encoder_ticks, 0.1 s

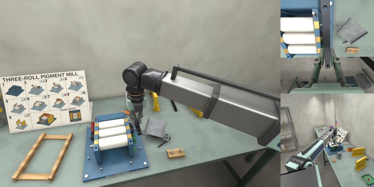R joints 41 94 122 125 0 -95 47, 579 -465 180, -1 0 -100, -100 -4 1, 17. Torso joints 715. Base. Camera 666 -21 648, -19 -79 -58, -98 22 1
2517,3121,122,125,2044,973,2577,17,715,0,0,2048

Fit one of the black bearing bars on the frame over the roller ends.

2498,3107,132,134,2049,989,2613,0,715,0,0,2048
